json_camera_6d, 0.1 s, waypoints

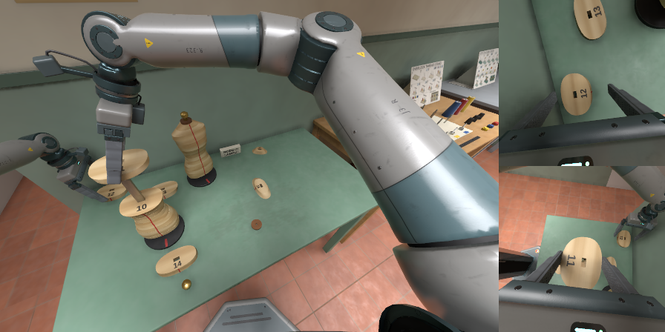R -318 -6 409, -41 76 50, -41 -65 65, 95. L -627 89 747, 18 60 78, 34 70 -62, 128. Base. Camera 669, 0 -70 -71
{"right": {"position": [-0.318, -0.006, 0.409], "rotation": [-0.818, -0.059, -0.572, -0.406, -0.646, 0.647], "gripper": 0.095}, "left": {"position": [-0.627, 0.089, 0.747], "rotation": [0.924, -0.376, 0.078, 0.339, 0.704, -0.624], "gripper": 0.128}, "base": [0.000, 0.000, 0.000]}

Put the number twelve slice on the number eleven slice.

{"right": {"position": [-0.336, 0.008, 0.421], "rotation": [-0.815, -0.060, -0.576, -0.404, -0.653, 0.640], "gripper": 0.089}, "left": {"position": [-0.626, 0.089, 0.747], "rotation": [0.923, -0.376, 0.079, 0.340, 0.703, -0.624], "gripper": 0.128}, "base": [0.000, 0.000, 0.000]}
